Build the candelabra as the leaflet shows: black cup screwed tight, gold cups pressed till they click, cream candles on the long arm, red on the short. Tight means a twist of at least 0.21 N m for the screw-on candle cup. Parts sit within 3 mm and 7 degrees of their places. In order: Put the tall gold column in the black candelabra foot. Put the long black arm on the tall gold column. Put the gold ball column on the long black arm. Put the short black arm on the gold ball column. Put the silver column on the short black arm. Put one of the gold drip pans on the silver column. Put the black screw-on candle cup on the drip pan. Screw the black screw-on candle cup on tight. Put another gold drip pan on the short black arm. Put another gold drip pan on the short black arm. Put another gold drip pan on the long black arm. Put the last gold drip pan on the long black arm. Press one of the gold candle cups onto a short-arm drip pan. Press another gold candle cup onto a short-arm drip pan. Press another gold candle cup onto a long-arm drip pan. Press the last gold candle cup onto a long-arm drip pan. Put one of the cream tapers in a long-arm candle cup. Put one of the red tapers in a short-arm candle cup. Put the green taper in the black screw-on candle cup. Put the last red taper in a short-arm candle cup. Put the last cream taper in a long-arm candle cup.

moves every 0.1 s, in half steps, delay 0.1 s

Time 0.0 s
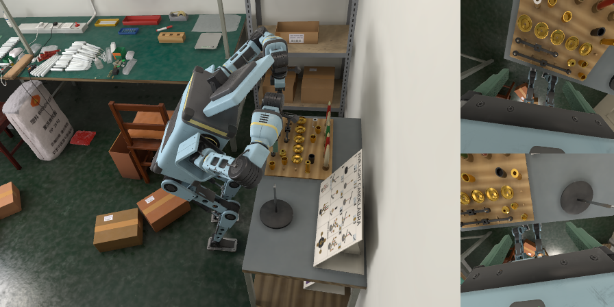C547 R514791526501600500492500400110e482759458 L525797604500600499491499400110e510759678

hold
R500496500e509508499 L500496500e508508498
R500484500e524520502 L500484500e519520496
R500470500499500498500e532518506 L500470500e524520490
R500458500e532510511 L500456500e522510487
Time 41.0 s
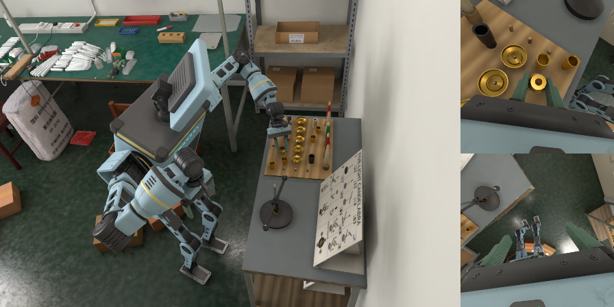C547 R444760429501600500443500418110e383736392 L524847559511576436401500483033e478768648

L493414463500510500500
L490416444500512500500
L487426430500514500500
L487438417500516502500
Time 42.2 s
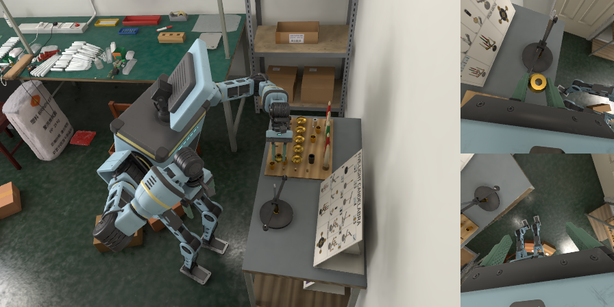C547 R445760429501600500443500418110e383736392 L515808510489576436401500517033e501787620

L481458405500516500500
L481458403500516500500
L483460405498514500500
L483468415498510500500
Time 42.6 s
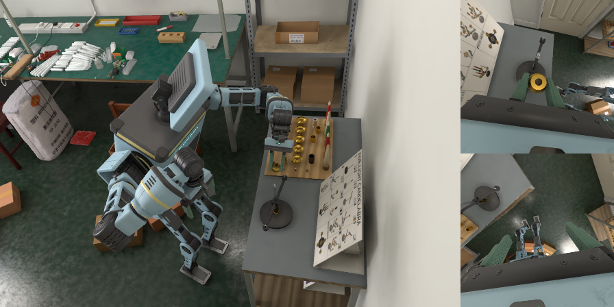C547 R444760429501600500443500418110e383736392 L510799489481576438404499529033e510788597

L486474427500508500500
L491486448500506500500
L494496469
L498510488
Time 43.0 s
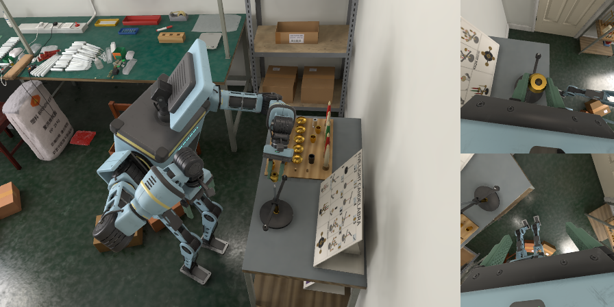C547 R444760429501600500443500418110e383736392 L508795475477576439406499534033e513786579

L500516498
L500514500
hold
hold
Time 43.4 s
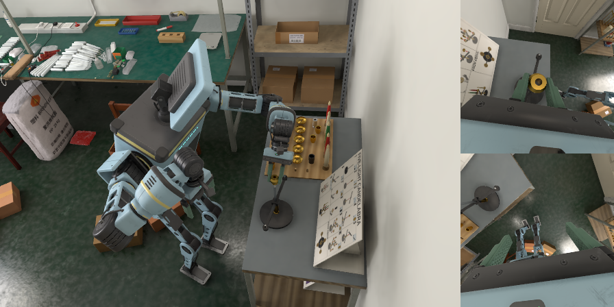C547 R445760429501600500443500418110e383736392 L508797474478576439406500534033e512787578

hold
L500500502
hold
L500502502502500498500
L498506502
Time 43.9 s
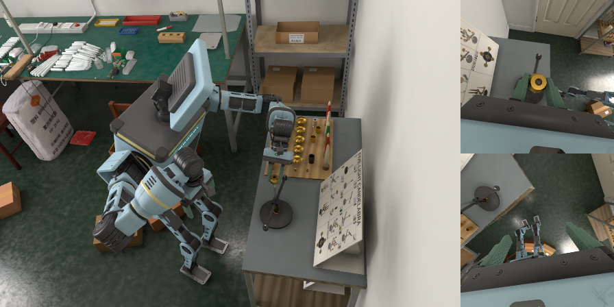C547 R444760429501600500443500418110e383736392 L507797474478576439406500534033e512787579

L498508502
L500510500
L502512500
L500512500
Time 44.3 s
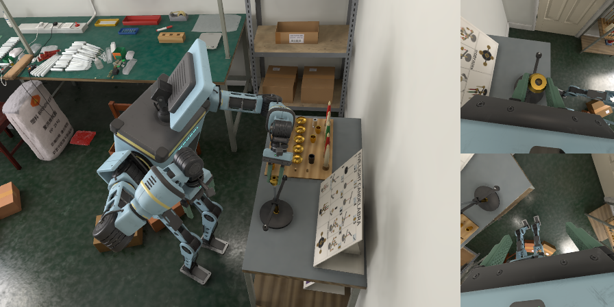C547 R444760429501600500443500418110e383736392 L507798475478577440406500534033e512787579

L500510500
L500510500
L500510500
L500510500
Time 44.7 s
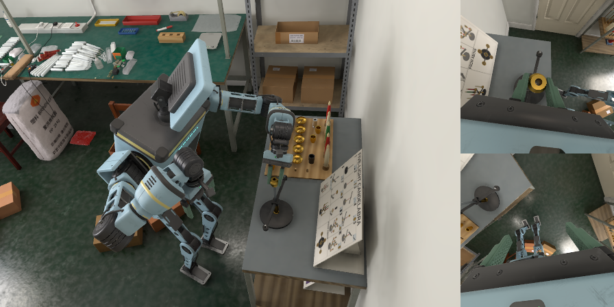C547 R444760429501600500443500418110e383736392 L507801475478577440406500534033e512789579

L500512500
L500512500
L500510500
L502510500
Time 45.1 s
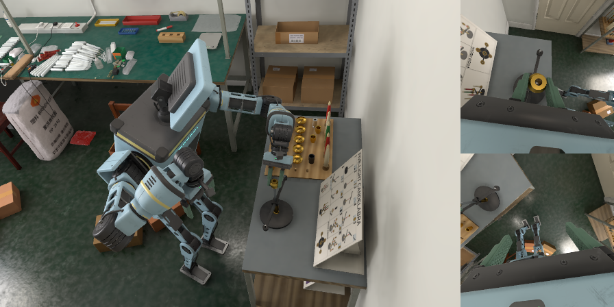C547 R444760429501600500443500418110e383736392 L507804475478577440406500534033e512790580

L500510500
L500506500
L500502500
hold
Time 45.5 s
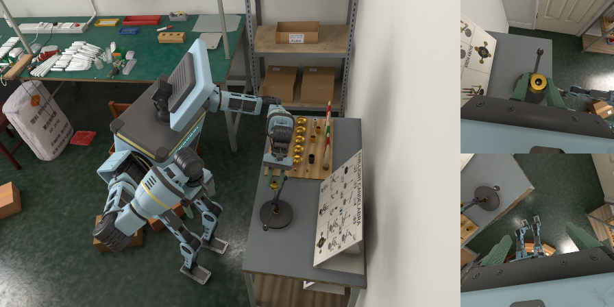C547 R444760429501600500443500418110e383736392 L507806475478577440406500534033e511791580

hold
L500510500
L500524500
L500542500
L500556500
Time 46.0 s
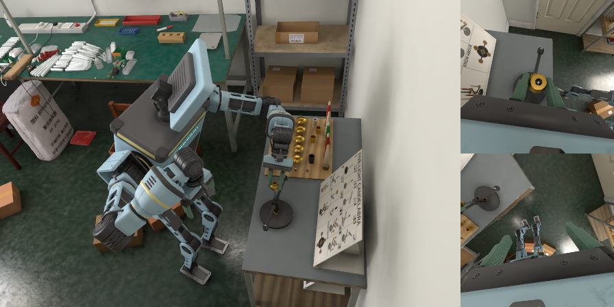C547 R444760429501600500443500418110e383736392 L507808474478577440406500534033e511792580

L500564500
L500564502
L500556500e491518509
L500544500
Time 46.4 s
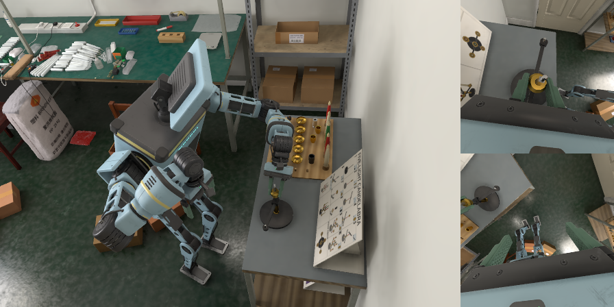C547 R444760429501600500443500418110e383736392 L507819474478577440406500534033e508798582

L500528500
L500522500
L500510500
L500502500500500500519
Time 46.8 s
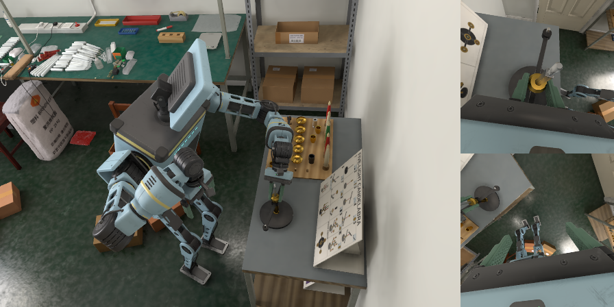C547 R444760429501600500443500418110e383736392 L508829474478577440406500534033e507801583

hold
L500500500
hold
hold
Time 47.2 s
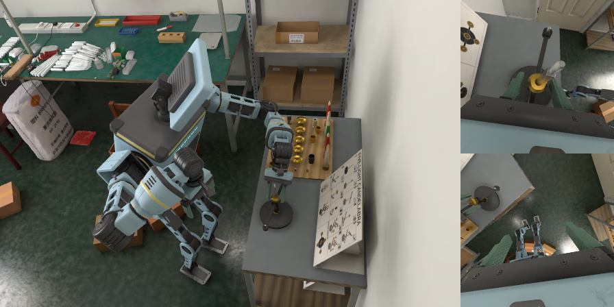C547 R444760429501600500443500418110e383736392 L508829474478577440406500534052e507801583

hold
L503492508
L507484521
L513476538
L519470553
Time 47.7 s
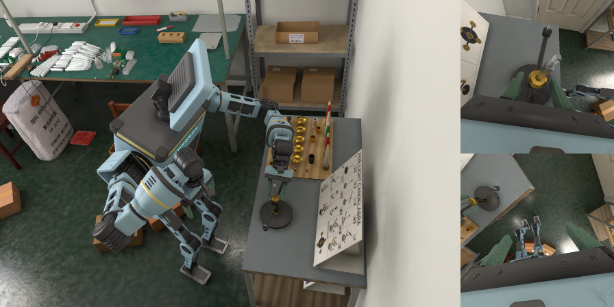C547 R444760429501600500443500418110e383736392 L509827477478577440406500534052e507800585

L523468570
L525472584500498500489
L525484596502496500500
L525498600
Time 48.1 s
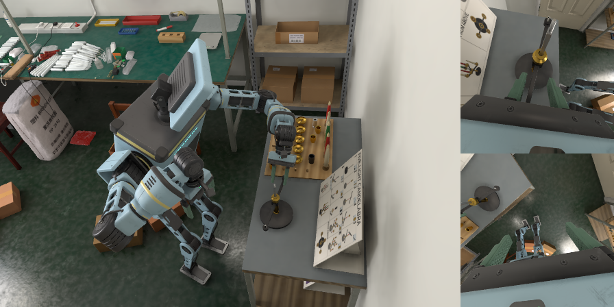C547 R444760429501600500443500418110e383736392 L514820494479577439405500532041e507796598

L520508602502498500500
L518514601502498500500
L518516601502496500500
L518516601
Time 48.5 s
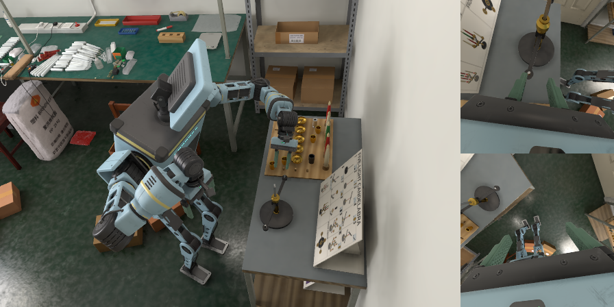C547 R444760429501600500443500418110e383736392 L518822516481578440405500530041e501792617

L520516602502498498500
L518518601502496498500
L519518599
L518518601502496500500
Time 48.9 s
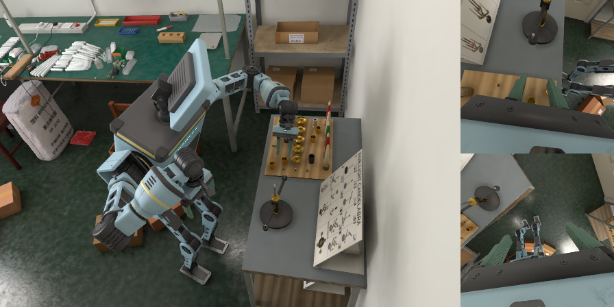C547 R444760429501600500443500418110e383736392 L522826535483578440404501528041e491784634

L518516601
L520516602502496500500
L518518601502496500500
L518520601502496498500
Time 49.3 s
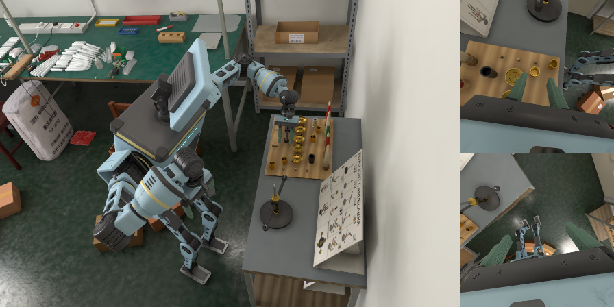C547 R444760429501600500443500418110e383736392 L527830560485579440403501525041e482772645

L518520601
L518518601502498500500
L518518601502496500500
L519520599
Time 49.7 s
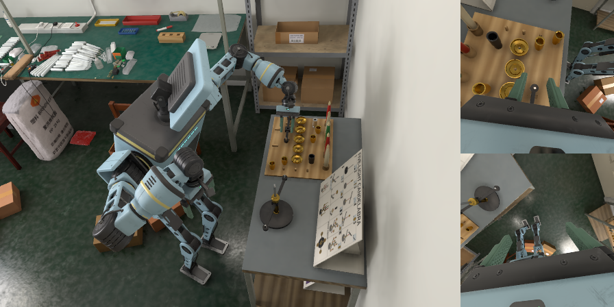C547 R444760429501600500443500418110e383736392 L531834582487580441403501522041e476762649

L519522599502498498500
L517522595502498498500e491500505
L513520579502498500500
L510518556
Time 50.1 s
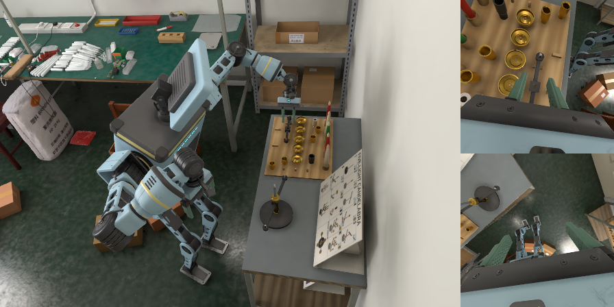C547 R444760429501600500443500418110e383736392 L535839603489580442402502520041e474760650

L506518531
L502514512
L500508502
hold
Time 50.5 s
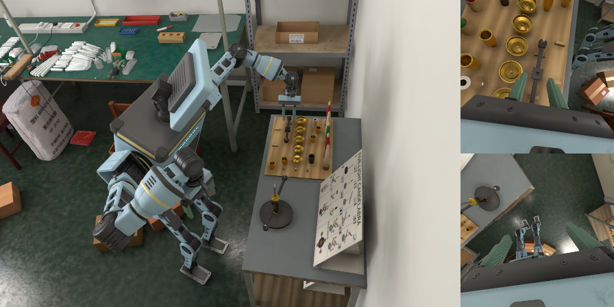C547 R444760429501600500443500418110e383736392 L536842609489581442402501520041e474762650

hold
hold
L501508496
L499518492500498500500
L496530485
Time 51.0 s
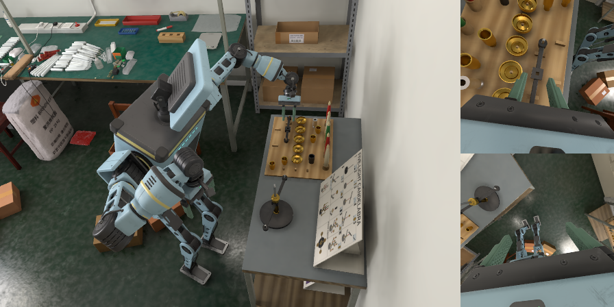C547 R444760429501600500443500418110e383736392 L536842608489581442402501520041e475762650

L495536481
L494536483
L498530486
L497522490
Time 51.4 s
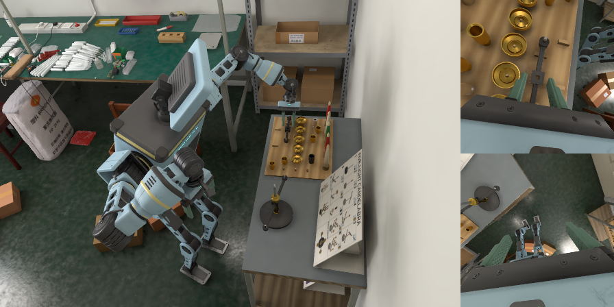C547 R444760429501600500443500418110e383736392 L535850605489581442402501519041e476765649

L499516494
L499508496
L500502498502500500500
L500500500
